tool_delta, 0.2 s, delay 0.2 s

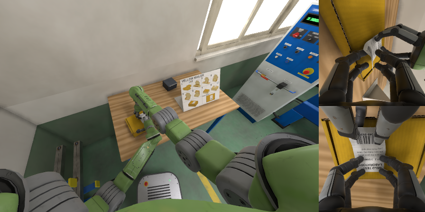R -138 737 470, 3 100 -4, -85 0 -53, 36, tips 18 -26 146, 18 26 146, -18 25 146, -18 -25 146. L -94 720 404, -25 61 75, -20 -79 58, 16, tips 19 14 147, 18 -17 147, -18 -15 146, -18 15 147. Base. Head -7 53. Camera 826, 0 80 61, 100 0 0

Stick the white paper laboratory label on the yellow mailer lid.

R507499517500504500502t500500500i500502501m500503503r500497503 L494489475501507495498t500500500i500501499m500500501r500500500 B500500500
